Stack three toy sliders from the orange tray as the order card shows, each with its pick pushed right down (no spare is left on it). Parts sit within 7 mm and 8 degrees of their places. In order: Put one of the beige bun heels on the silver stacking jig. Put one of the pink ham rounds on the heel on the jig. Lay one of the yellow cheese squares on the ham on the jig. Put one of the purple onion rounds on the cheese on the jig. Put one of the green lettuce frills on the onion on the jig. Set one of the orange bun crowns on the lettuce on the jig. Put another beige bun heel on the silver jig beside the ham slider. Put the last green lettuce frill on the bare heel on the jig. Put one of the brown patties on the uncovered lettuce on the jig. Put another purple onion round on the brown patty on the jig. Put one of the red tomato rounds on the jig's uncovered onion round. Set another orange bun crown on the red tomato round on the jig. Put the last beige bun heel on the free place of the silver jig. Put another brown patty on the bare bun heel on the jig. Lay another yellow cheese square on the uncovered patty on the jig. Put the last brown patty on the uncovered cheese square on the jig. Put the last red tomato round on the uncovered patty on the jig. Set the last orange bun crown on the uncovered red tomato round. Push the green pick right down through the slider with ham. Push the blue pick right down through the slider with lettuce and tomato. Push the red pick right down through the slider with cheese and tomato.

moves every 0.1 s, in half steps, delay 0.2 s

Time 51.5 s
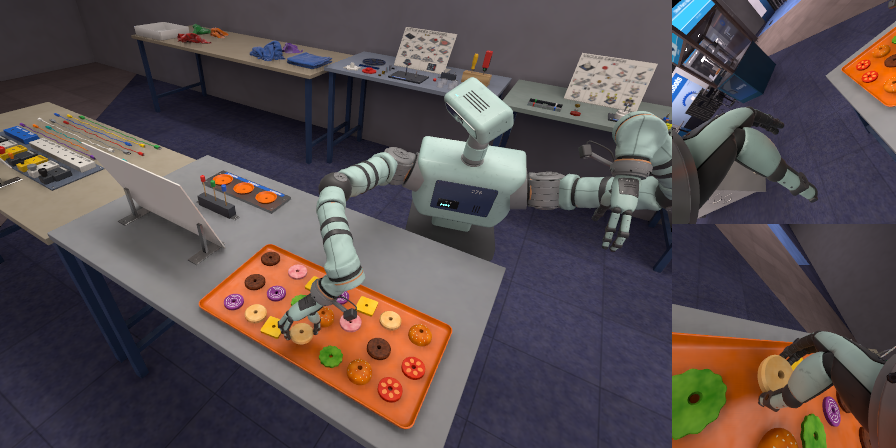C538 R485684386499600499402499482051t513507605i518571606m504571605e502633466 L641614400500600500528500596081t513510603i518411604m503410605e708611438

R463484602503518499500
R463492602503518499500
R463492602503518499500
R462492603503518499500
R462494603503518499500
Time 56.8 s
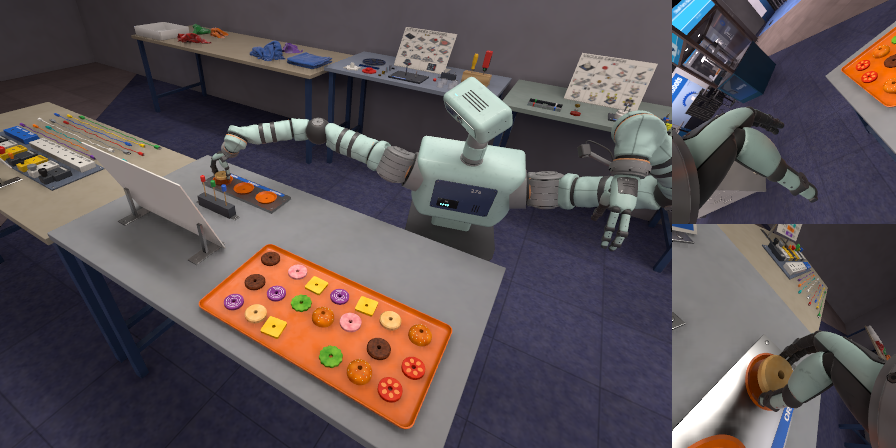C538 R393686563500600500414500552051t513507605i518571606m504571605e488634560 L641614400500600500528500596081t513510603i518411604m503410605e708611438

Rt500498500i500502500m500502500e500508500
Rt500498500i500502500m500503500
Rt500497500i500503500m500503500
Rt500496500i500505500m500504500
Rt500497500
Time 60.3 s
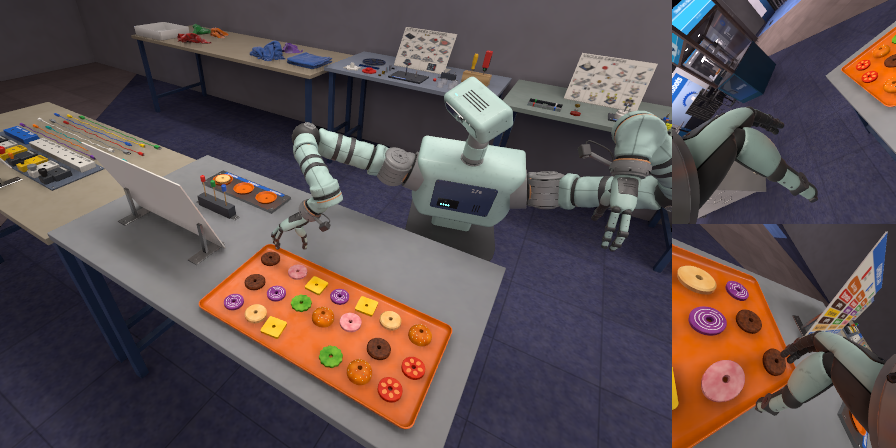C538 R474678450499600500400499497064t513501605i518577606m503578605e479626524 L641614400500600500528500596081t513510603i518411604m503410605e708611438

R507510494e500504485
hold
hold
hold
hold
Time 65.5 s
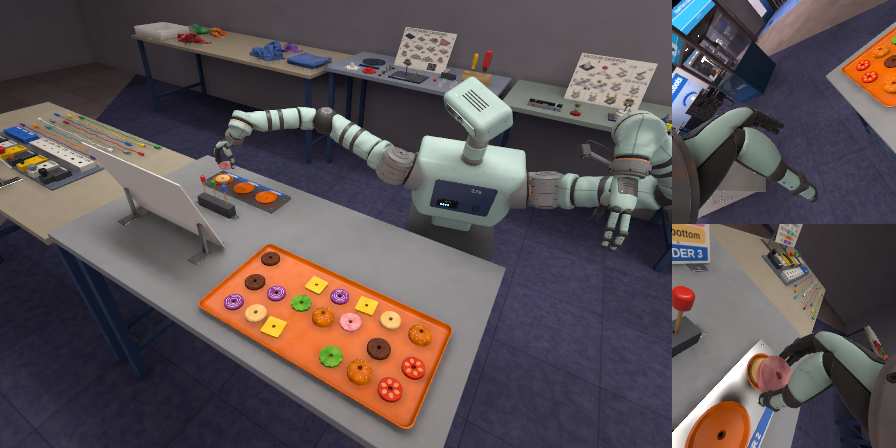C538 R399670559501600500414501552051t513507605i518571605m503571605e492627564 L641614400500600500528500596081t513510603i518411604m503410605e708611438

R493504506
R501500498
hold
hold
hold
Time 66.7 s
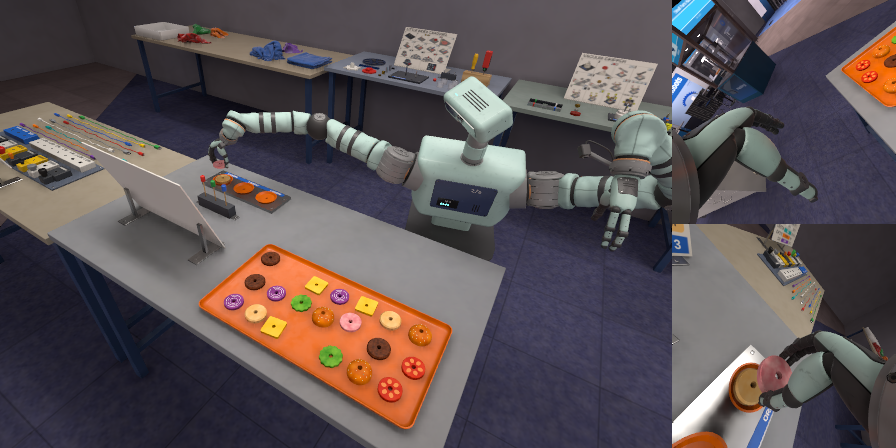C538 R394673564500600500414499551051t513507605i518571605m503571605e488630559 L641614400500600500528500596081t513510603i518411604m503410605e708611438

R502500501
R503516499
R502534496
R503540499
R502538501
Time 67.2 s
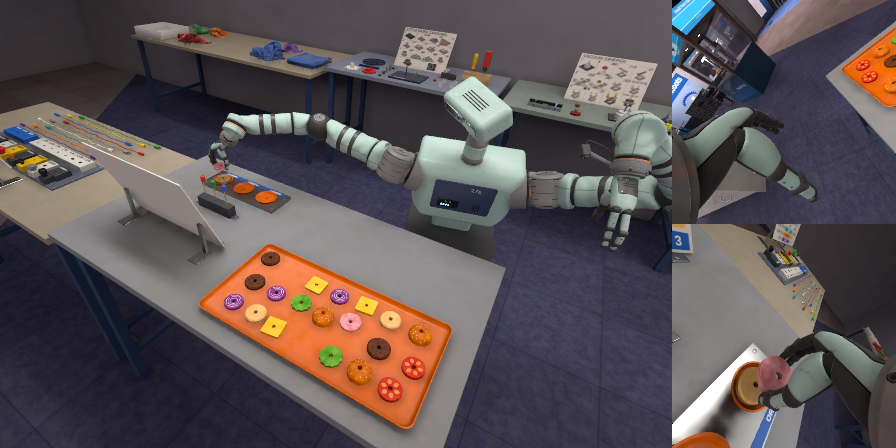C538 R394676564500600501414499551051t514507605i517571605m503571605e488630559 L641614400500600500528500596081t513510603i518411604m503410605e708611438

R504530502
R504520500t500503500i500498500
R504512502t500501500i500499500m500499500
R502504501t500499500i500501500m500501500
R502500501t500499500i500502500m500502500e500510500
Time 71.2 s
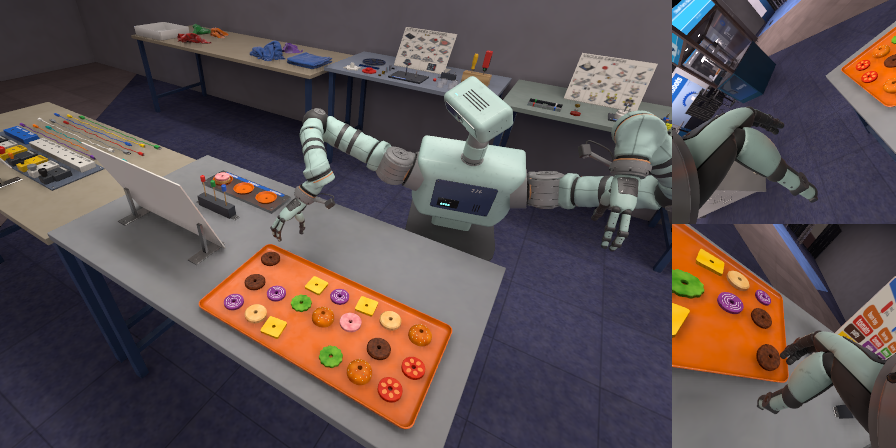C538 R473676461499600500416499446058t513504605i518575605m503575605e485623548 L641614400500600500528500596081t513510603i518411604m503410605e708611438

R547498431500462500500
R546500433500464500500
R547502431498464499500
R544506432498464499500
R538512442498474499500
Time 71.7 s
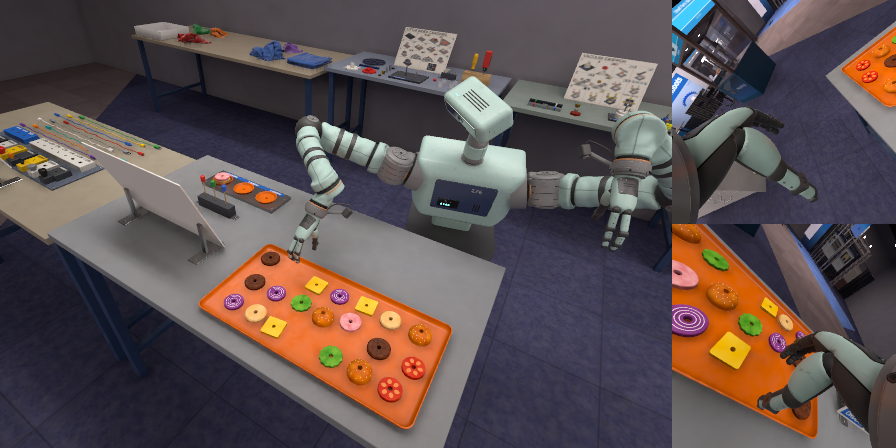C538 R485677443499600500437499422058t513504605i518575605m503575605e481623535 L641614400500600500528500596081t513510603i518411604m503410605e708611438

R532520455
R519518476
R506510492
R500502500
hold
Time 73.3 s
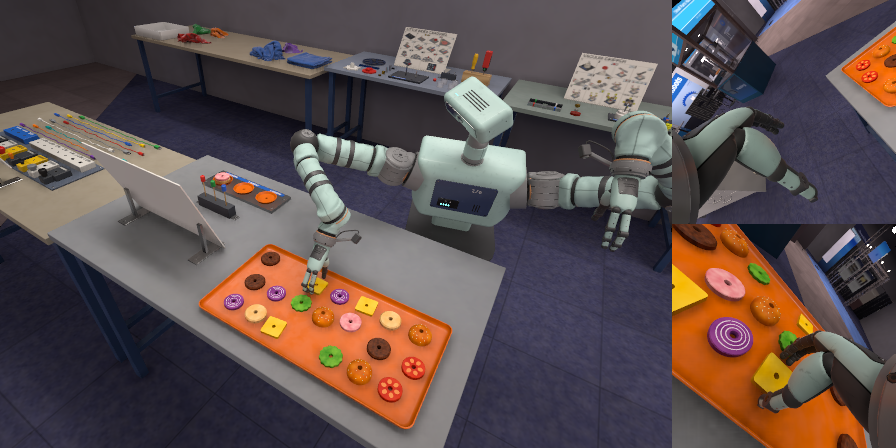C538 R493692430500600499449499414053t513507605i518572605m503572606e478628519 L641614400500600500528500596081t513510603i518411604m503410605e708611438

Rt500499500i500495500m500498500
Rt500501500i500499500
Rt500504500
R501484503
R500464504i500499500
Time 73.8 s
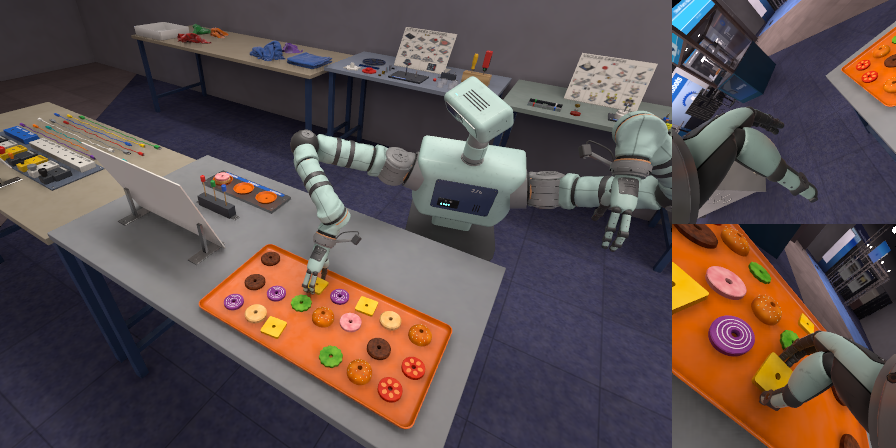C538 R493693430500600499449499414047t513508605i518569606m503569605e478628518 L641614400500600500528500596081t513510603i518411604m503410605e708611438

R489446521500508500500i500498500m500498500
R474436545500520500500
R463448562500530500500
R457468571500534500500
R453482574500536500500
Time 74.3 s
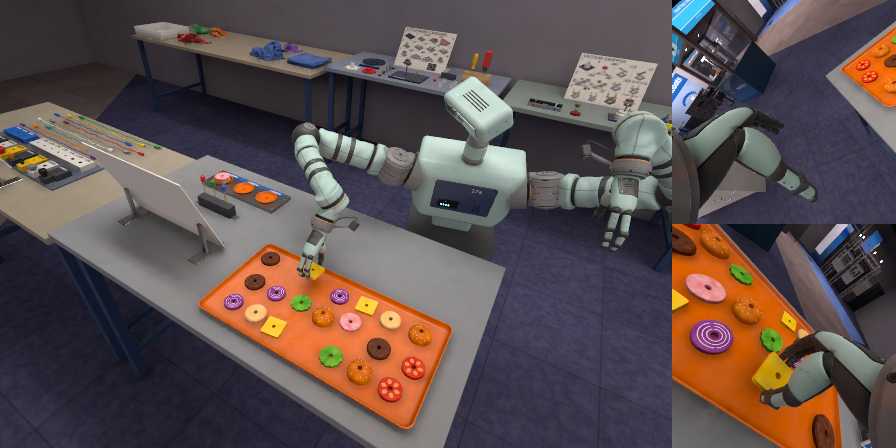C538 R489681437500600499441499420047t513509605i518569606m503569606e479625525 L641614400500600500528500596081t513510603i518411604m503410605e708611438

R453488574502538501500
R453492574502538501500e513502551
R454494576502536501500
R454494576500536500500
R453492575500538500500
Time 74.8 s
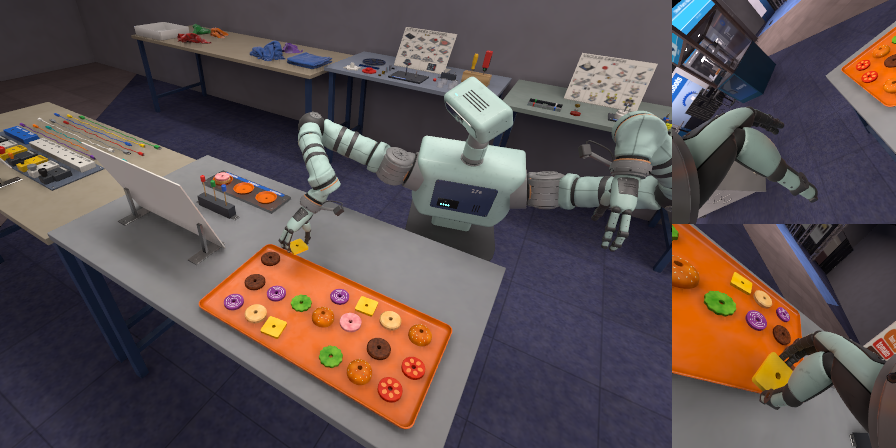C538 R476678457499600499417499444047t513509605i518569606m503569606e483623543 L641614400500600500528500596081t513510603i518411604m503410605e708611438

R453492575502538501500
R455492574502538501500
R455492574502538501500e517502536
R453494574502536501500
R453494574502536501500
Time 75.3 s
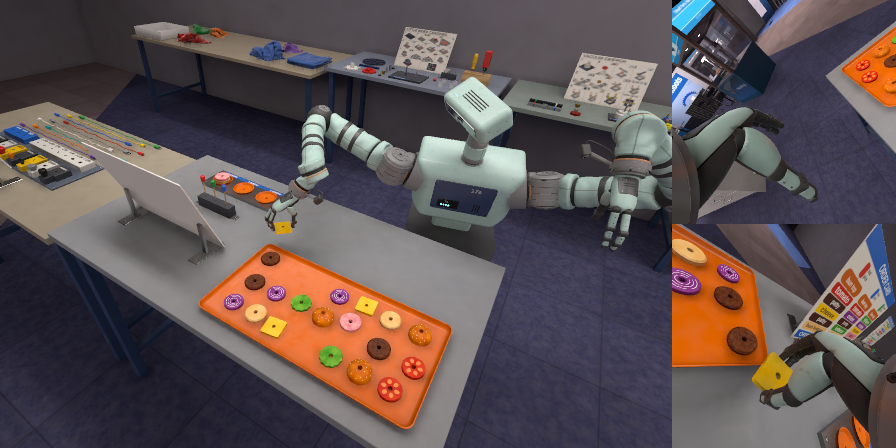C538 R463677477499600499403499477047t513509605i518569606m503569606e489622557 L641614400500600500528500596081t513510603i518411604m503410605e708611438

R454494576502538501500
R455492574500536500500
R455492574500536500500e516500520
R454494576502538501500e513502514
R453494574502536501500e511498509
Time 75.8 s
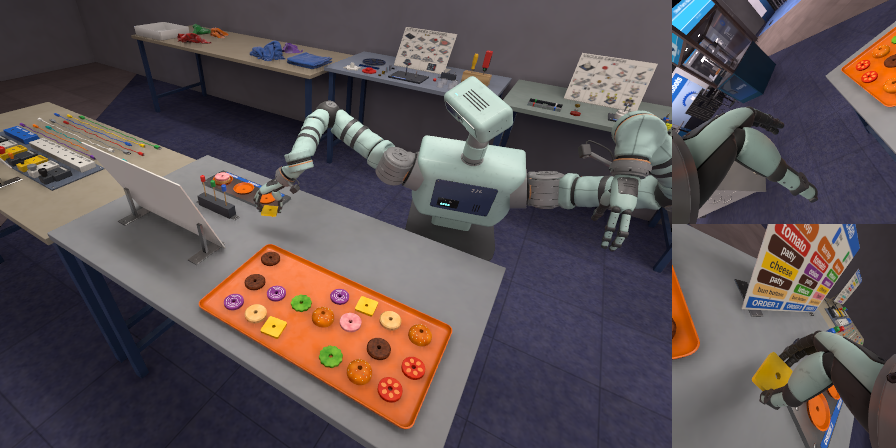C538 R450676497500600499401500511047t513509605i518569606m503569606e496621566 L641614400500600500528500596081t513510603i518411604m503410605e708611438

R454492572502536501500e508496508
R453492574502536501500
R450492576501530503500
R445492577499522502500
R440492579500512500500e501510507
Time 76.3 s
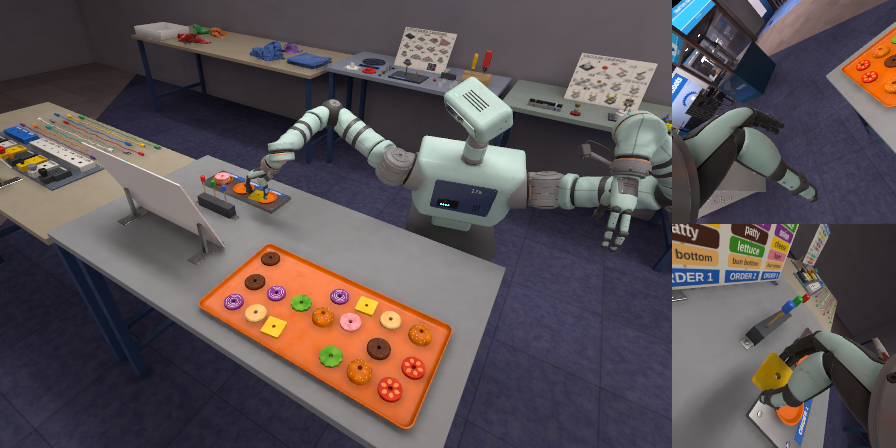C538 R436675518500600500410500544047t513509605i518569606m503569606e499621570 L641614400500600500528500596081t513510603i518411604m503410605e708611438

R435492581502504501500e499516506
R430492581e496514500
R429492579e489514495
R428492578e481514488
R426492577e475514478
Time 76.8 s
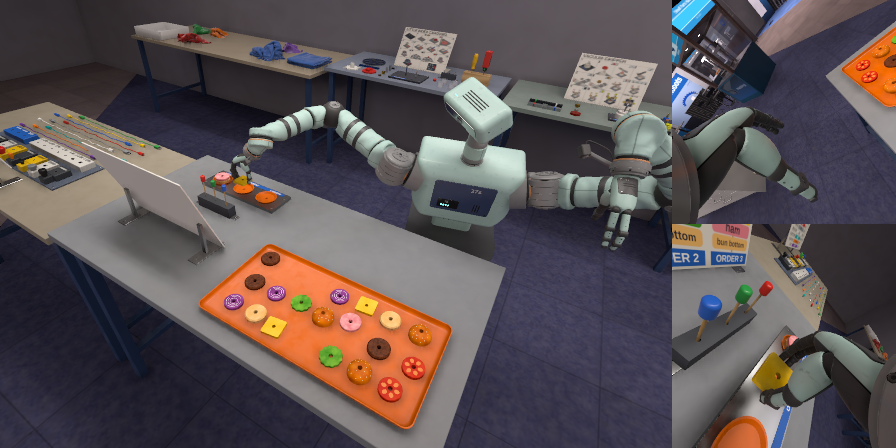C538 R418673540501600500414501551047t513509605i518569606m503569606e500623571 L641614400500600500528500596081t513510603i518411604m503410605e708611438

R425494574e468518469
R425500573e462522457
R440508559e464522456
R459514539e472520464
R480510522
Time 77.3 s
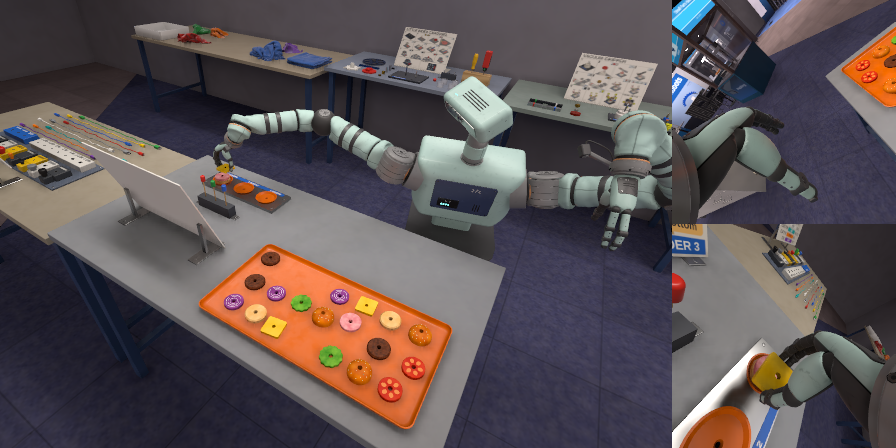C538 R398674560501600500414501551047t513509605i518569606m503569606e492628564 L641614401500600500528500596081t513510603i518411604m503410605e708611438

R494504508
R499500502
R501498498
hold
hold
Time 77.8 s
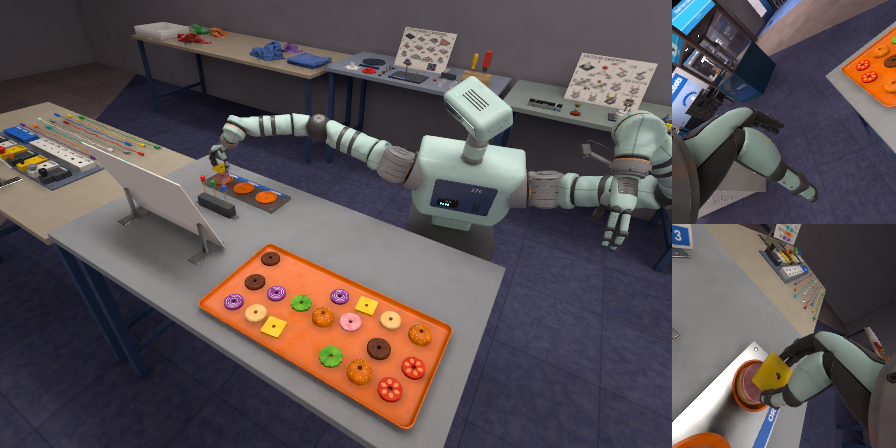C538 R393677564500600500414500551047t513509605i518569606m503569606e488631559 L641614401500600500528500596081t513510603i518411604m503410605e708611438

R502510501
R503522499499500502500
R503524499
R504520502t499503500
R504512502t500501500i500499500m500499500
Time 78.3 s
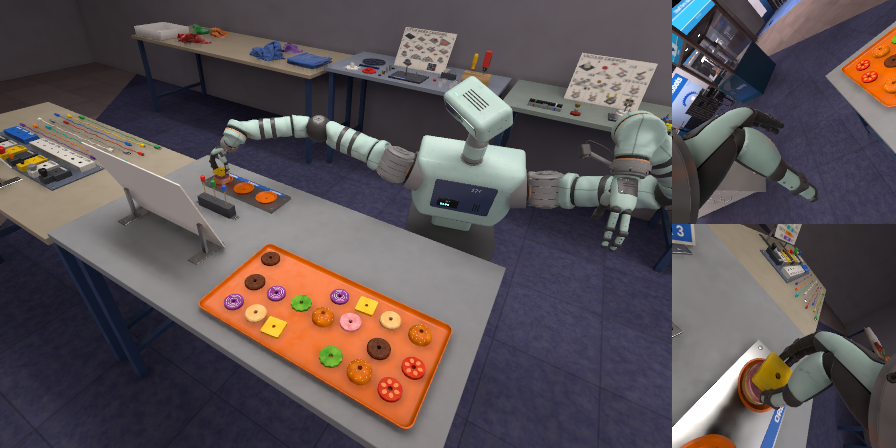C538 R393681564499600500414499551047t513509605i518569606m503569606e488632560 L641614400500600500528500596081t513510603i518411604m503410605e708611438

R504506502t500499500i500501500m500501500
Rt500499500i500502500m500502500
Rt500498500i500503500m500503500
Rt500497500i500503500m500503500
Rt500497500i500503500m500504500
R502492501t500497500
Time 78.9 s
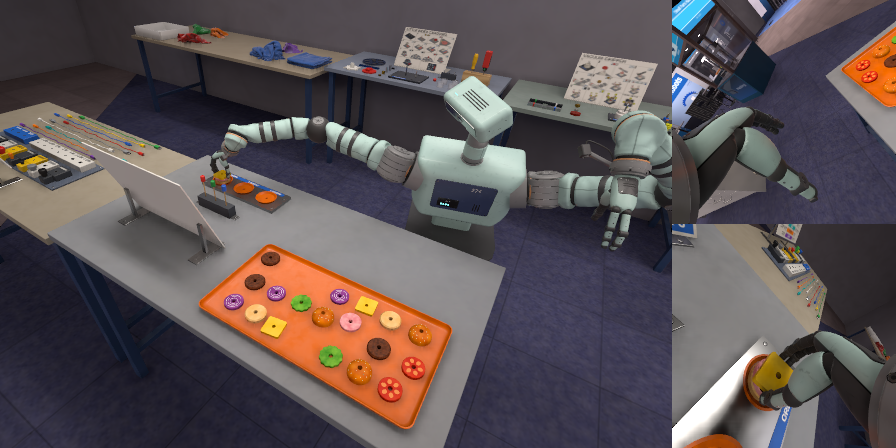C538 R393684564499600500414499551050t513508605i518571606m503571606e488633560 L641614400500600500528500596081t513510603i518411604m503410605e708611438

R502476501
R508458497i500501500
R530450476
R552448455e532472538
R569462440e535476539
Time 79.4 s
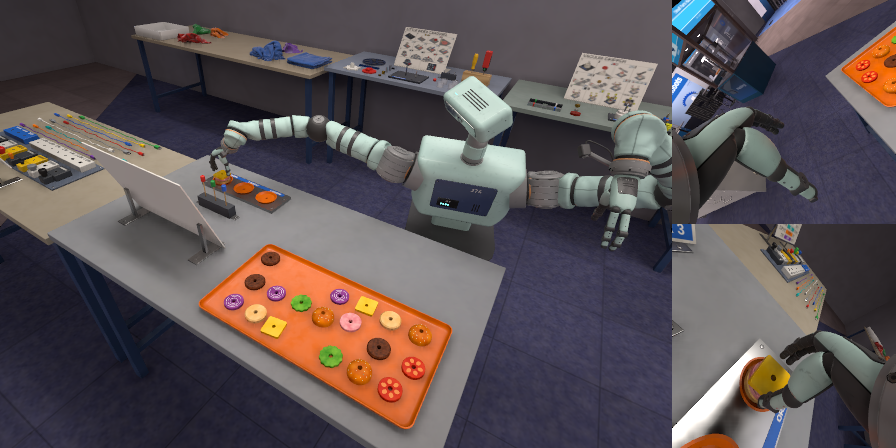C538 R394680563499600500414499551057t513505605i518574606m503575606e489631560 L640614400500600500528500596081t513510603i518411604m503410605e708611438

R577480431e533478534
R580494425e527480524
R578500425e520482515
R577502422e511484505
R576500419e503486497
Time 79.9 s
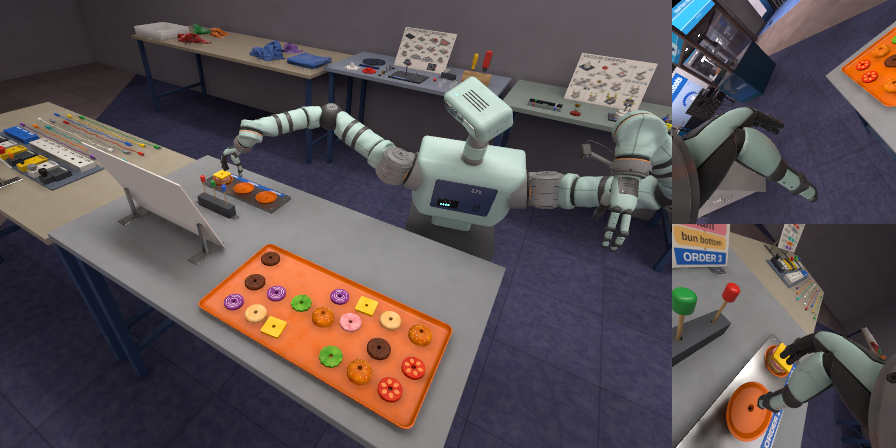C538 R411672546498600501414498551058t513504605i518575606m503575606e499624571 L641614400500600500528500596081t513510603i518411604m503410605e708611438

R571502415e493488486
R564502412t500499500i500501500e482490475
R556502409499494497500e477494468
R552502405499486497500e472498464
R546502402499482497500e466500457
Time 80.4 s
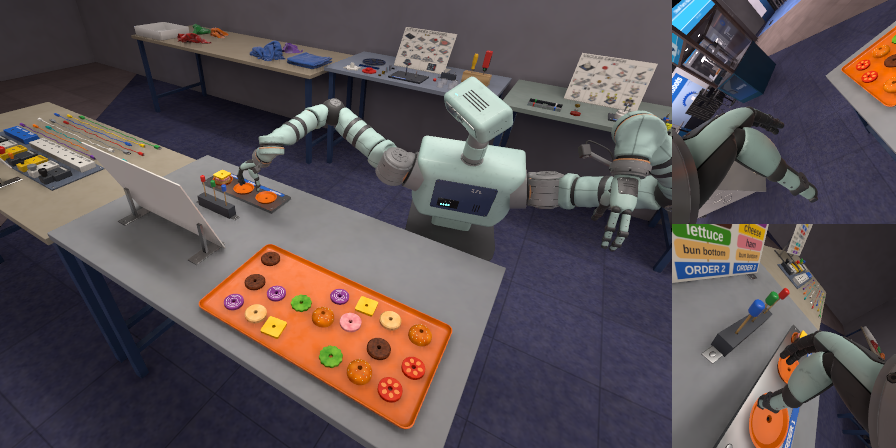C538 R432673521498600501414498551058t513504605i518575606m503575606e498620568 L641614400500600500528500596081t513510603i518411604m503410605e708611438

R542500401499480497500e462502451
R538500401498480499500e462504442
R536502400498480499500e463506439
R531502398500480500500e462510432
R522500397500480500500
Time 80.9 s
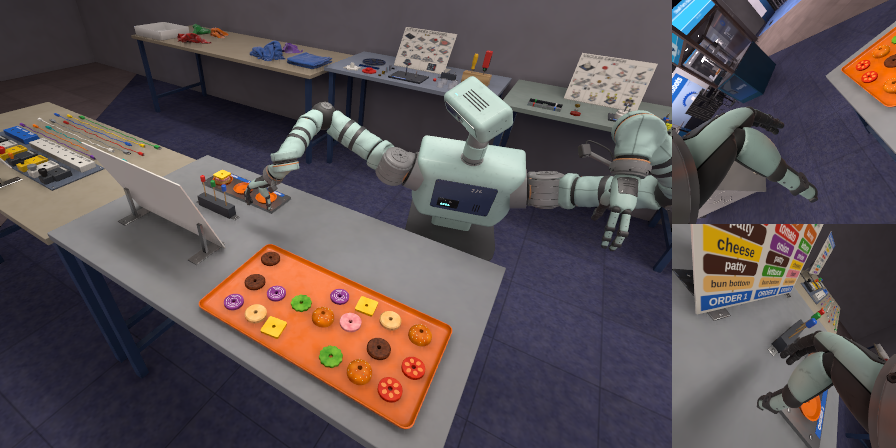C538 R443674496499600500407499537059t513504605i518575606m503575606e491620558 L641614401500600500528500596081t513510603i518411604m503410605e708611438

R514500395498480499500
R508500395498480499500
R499498395497480501500
R492498397499480502500
R486500396499480502500
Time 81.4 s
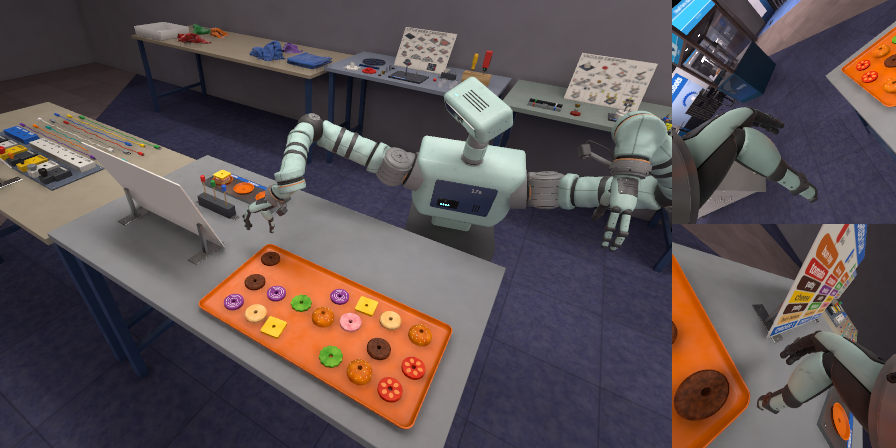C538 R448676464500600501401500516059t513504605i518575606m503575606e480624532 L641614400500600500528500596081t513510603i518411604m503410605e708611438

R481500396497480501500
R480500398497480501500e503518412
R480500398499480502500
R480502398498478504500
R481508403497480503500
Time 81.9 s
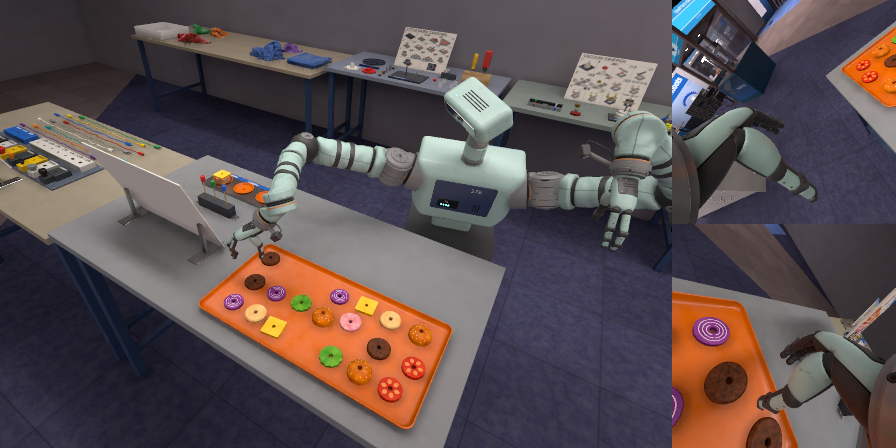C538 R443677434500600501400500498059t513504605i518575606m503575606e479630507 L641614400500600500528500596081t513510603i518411604m503410605e708611438

R484514426
R488518451497496503500
R494514478
R497508497
hold
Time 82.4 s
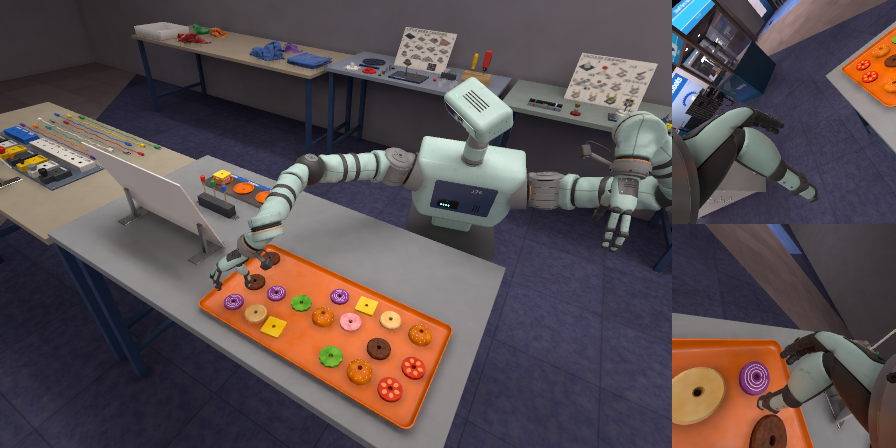C538 R439681413500600500401500486059t513504605i518575606m503575606e484636489 L641614400500600500528500596081t513510603i518411604m503410605e708611438

hold
hold
hold
hold
hold
R502496505
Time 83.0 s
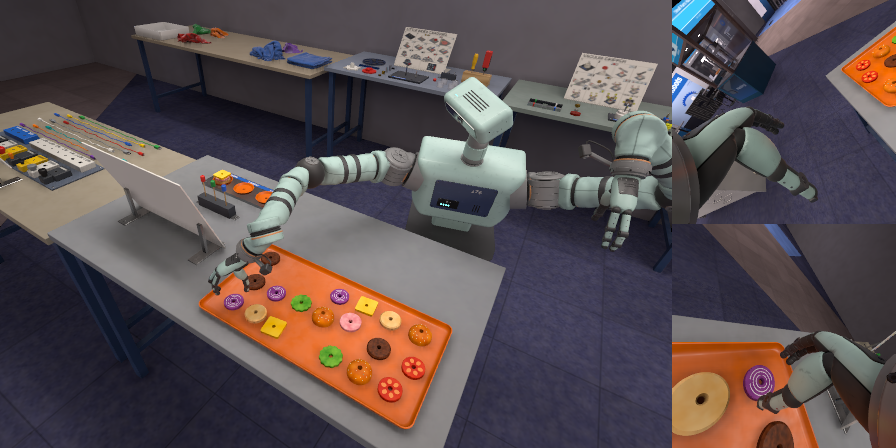C538 R438682413499600499401499486059t513504605i518575606m503575606e484636489 L641614400500600500528500596081t513510603i518411604m503410605e708611438

hold
hold
hold
R500512500
R501530498
R503536499
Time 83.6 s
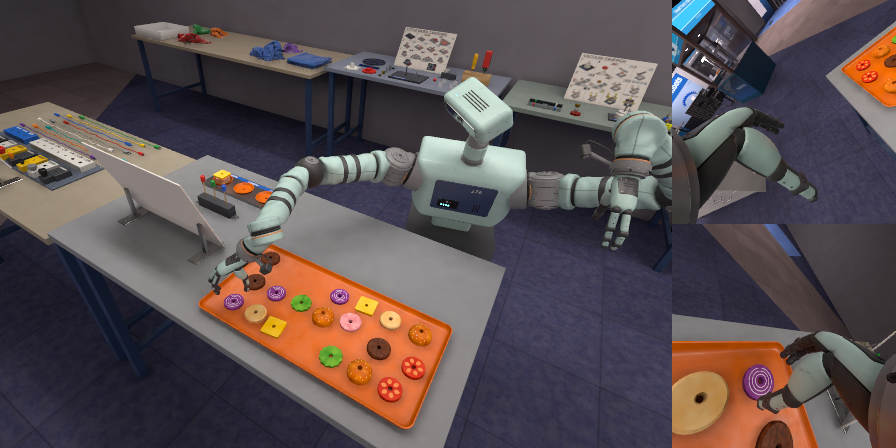C538 R438683413499600499401499486059t513504605i518575606m503575606e484637489 L641614400500600500528500596081t513510603i518411604m503410605e708611438

R501534503i500498500m500497500
R501526503t500506500i500493500m500495500
R501516503t500509500i500491500
Ri500496500m500495500
Rt500497500m500498500
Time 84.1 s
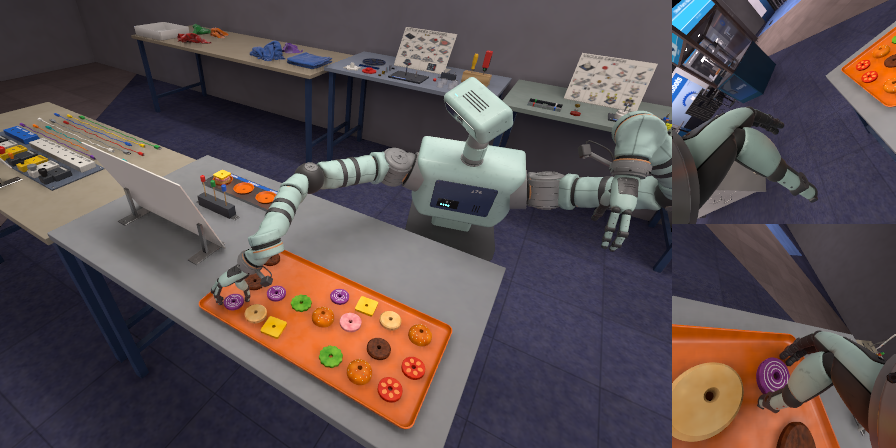C538 R438692413499600499401499486049t513508605i518570606m503571606e484641489 L641614400500600500528500596081t513510603i518411604m503410605e708611438

Rt500500499i500498499m500499499
hold
R503494503t500503500i500497500m500498500
R503478503t500504500i500497500m500497500
R503456508502502501500
R508440532502508501500t500505500
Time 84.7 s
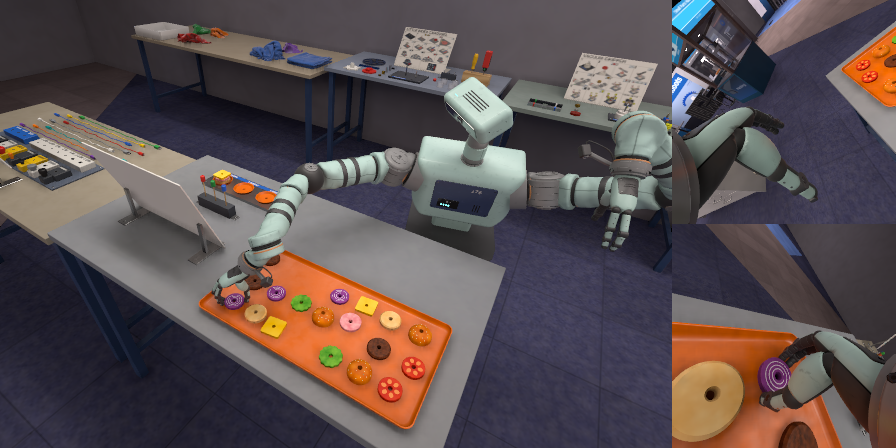C538 R438692413499600500401499486048t513507604i518568605m503569605e484641489 L641614400500600500528500596081t513510603i518411604m503410605e708611438

R515436561500514500500
R520450587500520500500
R520468602500522500500
R522482607501524498500
R523490608502526496500
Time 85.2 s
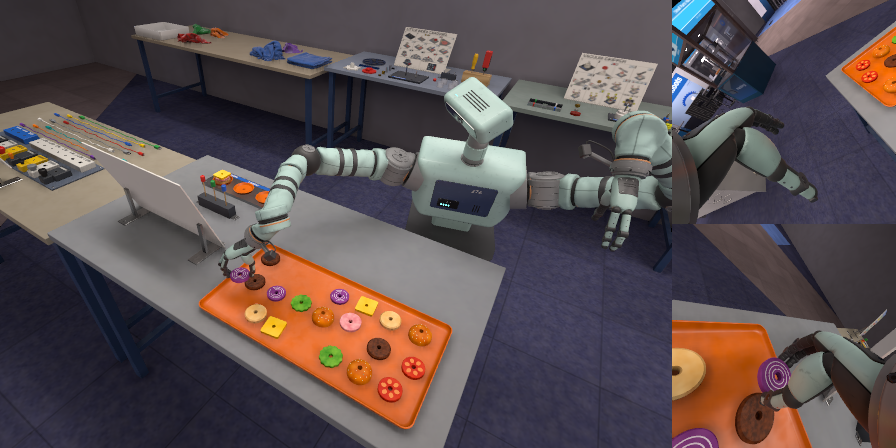C538 R441679428498600499400498498047t512508605i518568605m503568605e481632500 L641614400500600500528500596081t513510603i518411604m503410605e708611438

R521492609501526498500
R521490609503526499500
R516490609503526499500
R511492611501526498500
R502492612502526496500
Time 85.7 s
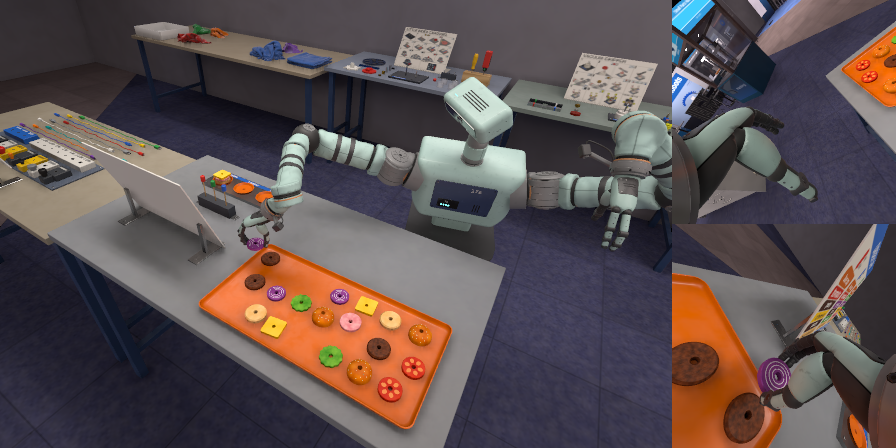C538 R447676457498600499402498522047t512508605i518568605m503568605e479626525 L641614400500600500528500596081t513510603i518411604m503410605e708611438

R494490611503526497500
R486490609503526499500
R480490609500524500500e528492566
R474490606500518500500e531496565
R469490604503512499500e533498560
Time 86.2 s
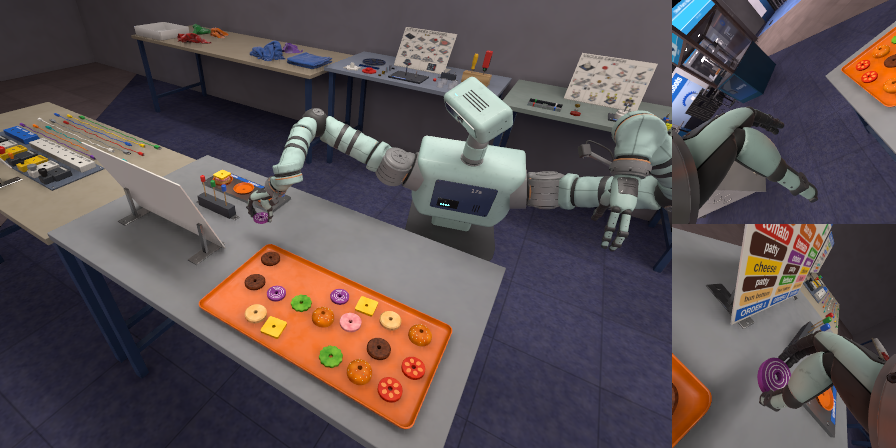C538 R444675490499600500411499546047t512508605i518568605m503568605e487621551 L641614400500600500528500596081t513510603i518411604m503410605e708611438

R464490604e535498556
R461490601e536500554
R458490599e532504546
R452492597e528506536
R445490592499502502500e519508526
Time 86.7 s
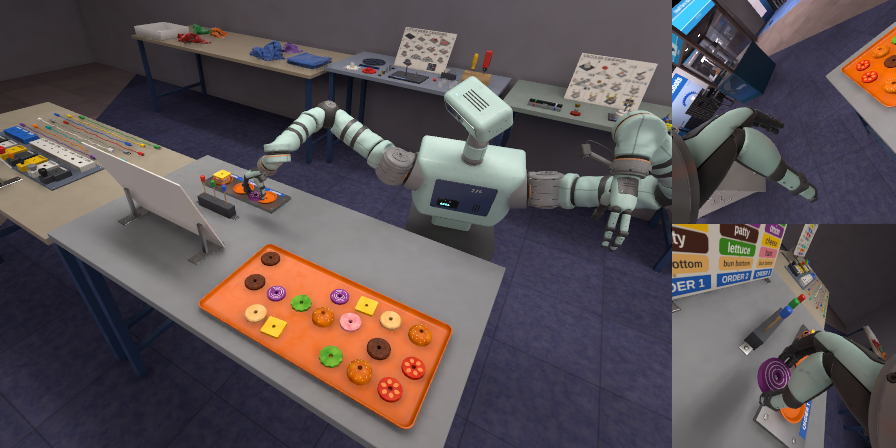C538 R435673515500600500414499551047t512508605i518568605m503568605e495621565 L641614400500600500528500596081t513510603i518411604m503410605e708611438

R441490588e513510516
R435490585e501512507
R430488581e491514496
R427488580e482512486
R426492577e473516476
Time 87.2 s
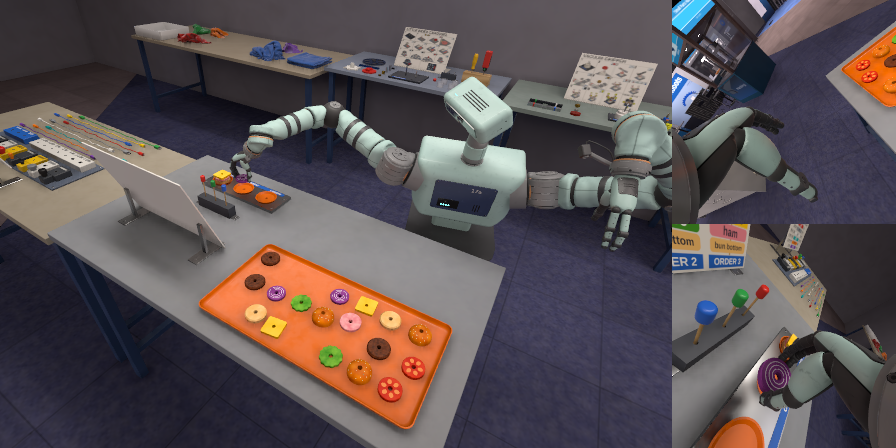C538 R418671540500600500414500552047t512508605i518568605m503568605e500624572 L641614400500600500528500596081t513510603i518411604m503410605e708611438

R425494574e466518468
R428498571e459522459
R443506556
R462514538
R481510518
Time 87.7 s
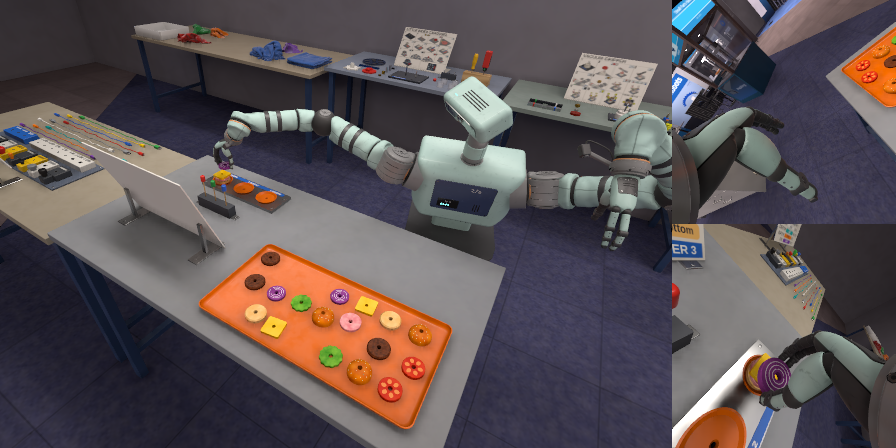C538 R398672561501600500414501552047t512508605i518568605m503568605e492628565 L640614401500600500528500596081t513510603i518411604m503410605e708611438

R494504504
hold
R503496499
hold
hold
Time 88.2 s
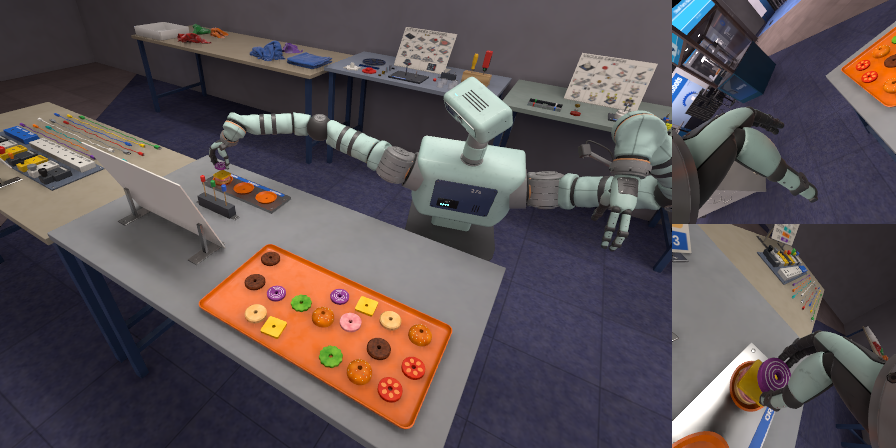C538 R394674564499600500414499552047t512508605i518568605m503568605e489631560 L641614400500600500528500596081t513510603i518411604m503410605e708611438

hold
hold
hold
R503496499
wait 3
R502510501
R499524502
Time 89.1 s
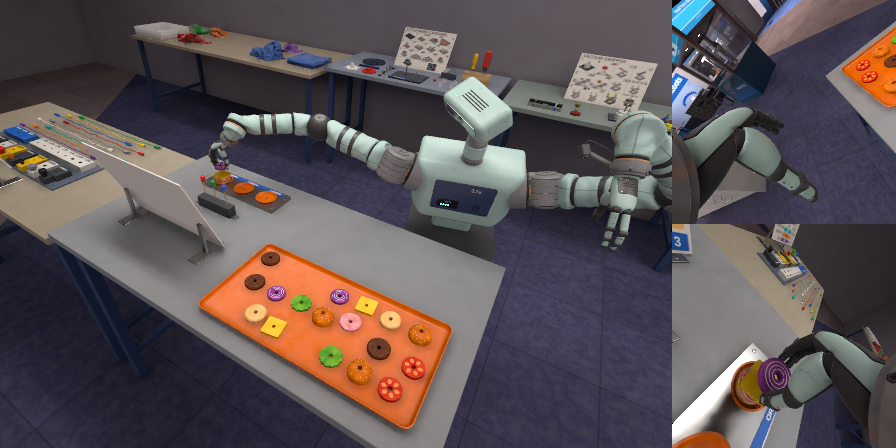C538 R394674564499600500414499552047t512508605i518568605m503568605e489631560 L641614400500600500528500596081t513510603i518411604m503410605e708611438

R499526502
R502522501500498500500t501503500
R504514502t500501500i500499500m500499500
R504506502500500500500t500499500i500501500m500501500
Rt500499500i500502500m500502500
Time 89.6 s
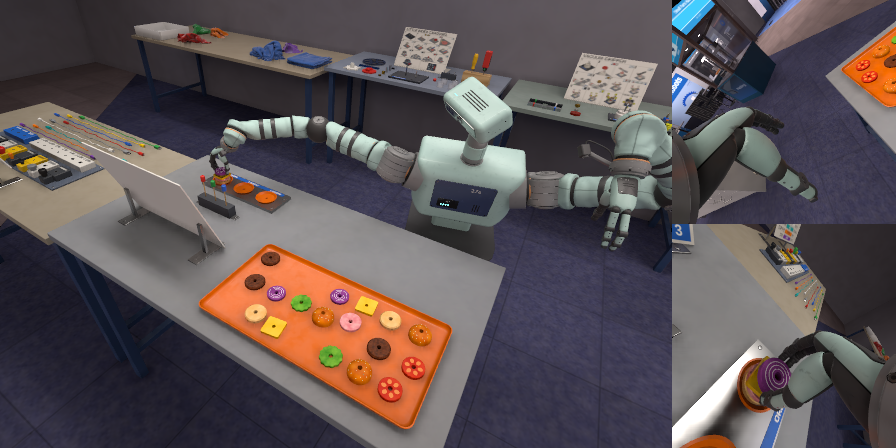C538 R393681564499600500414499551047t513508605i518568605m503568605e488633560 L640614400500600500528500596081t513510603i518411604m503410605e708611438

Rt500498500i500502500m500503500
Rt500497500i500503500m500503500
Rt500495500i500506500m500506500
Rt500498500
Rt500499500
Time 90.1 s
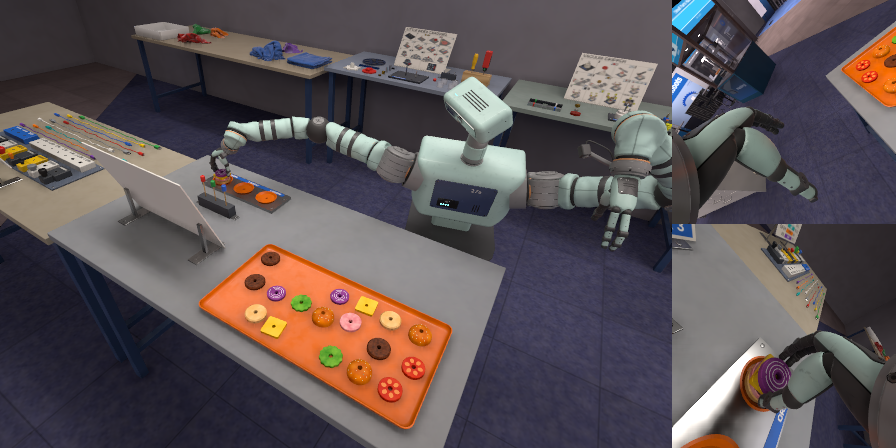C538 R393682564499600500414499551053t513505605i518571605m503571605e488633560 L641614400500600500528500596081t513510603i518411604m503410605e708611438

R504480502
R505460498
R524448480
R549446458e532472538
R569460440e538476544
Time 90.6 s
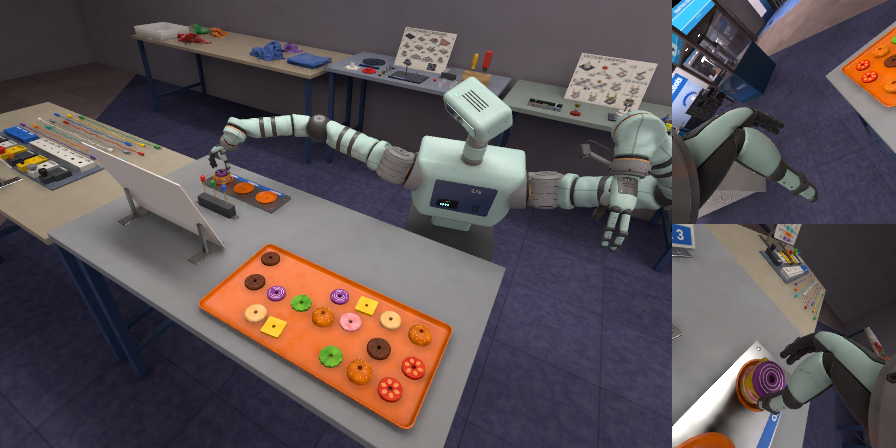C538 R394677563499600500414499551060t513503605i518575605m503575605e488632560 L640614400500600500528500596081t513510603i518411604m503410605e708611438

R578478429e536478537
R582492426e530480526
R581500424e523482518
R579502421e514484508
R578502420e506486501
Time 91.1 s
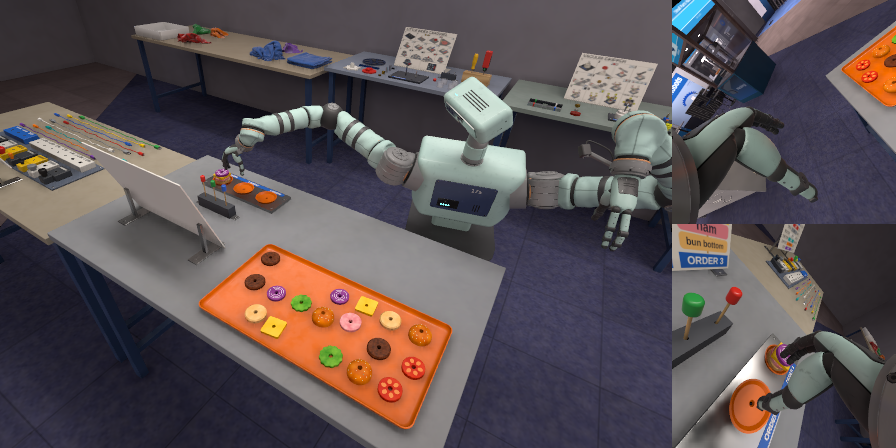C538 R415670543498600501414498551060t513503605i518575605m503576605e500624572 L641614400500600500528499596081t513510603i518411604m503410605e708611438

R574502419e496488489
R571502415e486488481
R565502410e478490469
R559502408e470492459
R556502404499496497500e464496452
